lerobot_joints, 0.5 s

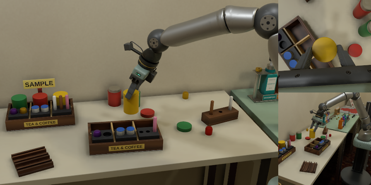R joints 62 27 19 89 -5 42 -9, 479 -456 973, 34 -23 -91, -56 -83 0, 55. Torso joints 419. Camera 745 754 1573, -21 -87 -44, -97 23 2
{"j1.pos": 61.5, "j2.pos": 27.2, "j3.pos": 18.6, "j4.pos": 88.9, "j5.pos": -5.0, "j6.pos": 41.5, "j7.pos": -9.4, "grip.pos": 50, "t1.pos": 419.4}

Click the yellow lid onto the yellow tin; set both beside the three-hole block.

{"j1.pos": 63.4, "j2.pos": 18.9, "j3.pos": 20.1, "j4.pos": 104.6, "j5.pos": -2.9, "j6.pos": 34.1, "j7.pos": -9.5, "grip.pos": 42, "t1.pos": 419.8}
